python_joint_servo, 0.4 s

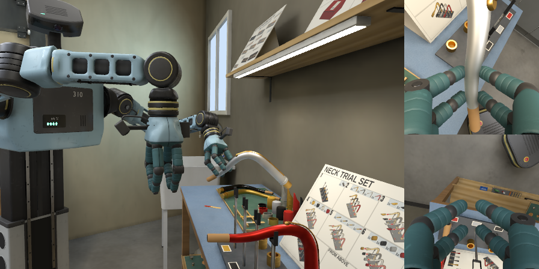R joints 101 5 -107 41 -70 88 66, 613 -85 285, 0 0 -100, -84 54 0, 9, tips 19 -13 131, 19 12 131, -19 13 131, -19 -13 131. L joints -18 64 21 118 79 -63 95, 480 352 231, 55 -35 -76, -24 -94 25, 12, tips 19 15 129, 19 -13 130, -19 -13 129, -19 14 129. Torso joints 825. Base. Camera 1022 -524 427, -58 81 -7, 81 58 1
right.servo_j([1.766, 0.087, -1.874, 0.709, -1.230, 1.534, 1.152])
right.gripper.move(0.009)
right.move_thumb(0.019, -0.013, 0.131)
right.move_index(0.019, 0.012, 0.131)
right.move_middle(-0.019, 0.013, 0.131)
right.move_ring(-0.019, -0.013, 0.131)
left.servo_j([-0.312, 1.110, 0.360, 2.054, 1.382, -1.097, 1.666])
left.gripper.move(0.012)
left.move_thumb(0.019, 0.015, 0.129)
left.move_index(0.019, -0.013, 0.130)
left.move_middle(-0.019, -0.013, 0.129)
left.move_ring(-0.019, 0.014, 0.129)
torso.move(0.825)
base.move(0.000, 0.000, 0.000)

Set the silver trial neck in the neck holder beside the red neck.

right.servo_j([1.766, 0.088, -1.874, 0.711, -1.229, 1.534, 1.153])
left.servo_j([0.294, 0.967, -0.183, 1.951, 1.341, -1.079, 2.262])
left.gripper.move(0.000)
left.move_thumb(0.018, -0.006, 0.119)
left.move_index(0.018, 0.019, 0.110)
left.move_middle(-0.020, 0.018, 0.110)
left.move_ring(-0.020, -0.018, 0.109)
